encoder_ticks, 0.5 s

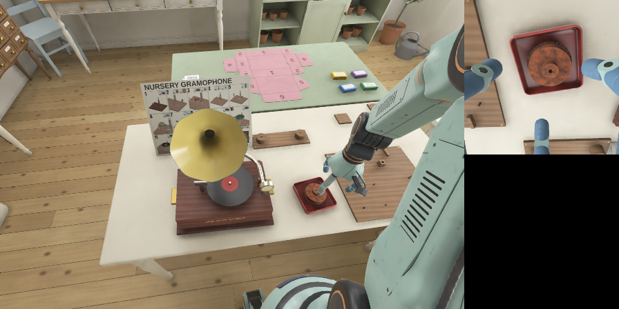R joints 27 23 127 6 26 -90, 334 -172 130, -1 1 -100, 54 84 0, 88, tips 0 -52 147, 45 26 146, -45 26 146. Torso joints 304. Base. Head -8 54. Camera 43 200 759, 58 -8 -81, -14 -99 0
2351,2308,3488,2120,2346,1028,88,0,-52,147,45,26,146,-45,26,146,304,0,0,2048,1956,2662

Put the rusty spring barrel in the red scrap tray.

2454,2143,3509,2107,2498,942,89,0,-52,147,46,27,146,-45,26,147,304,0,0,2048,1954,2662
